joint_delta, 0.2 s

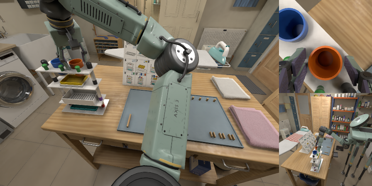R joints 14 116 -61 92 106 -100 40, 619 335 287, 23 26 -94, 74 -67 0, 62. Torso joints 607. Base. Head 8 42. Camera 238 12 493, 73 10 -68, 14 -99 0

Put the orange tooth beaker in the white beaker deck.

R499500500500500500500500 B500500500 E500500
